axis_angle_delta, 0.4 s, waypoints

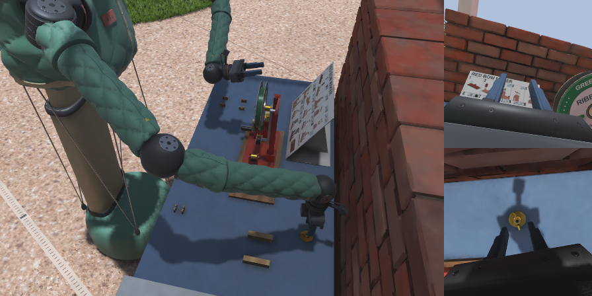R 949 -378 66, 0 0 -100, 15 -99 0, 40. L 677 166 334, 97 0 26, 0 -100 0, 47. Base. Camera 800 -1126 1131, -15 70 -70, 98 22 0

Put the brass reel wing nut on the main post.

right position: -0.1 0.2 -4.8; rotation: 0.05 0.10 0.99 2.0
left position: 0.0 0.0 0.0
base: 0.0 0.0 0.0
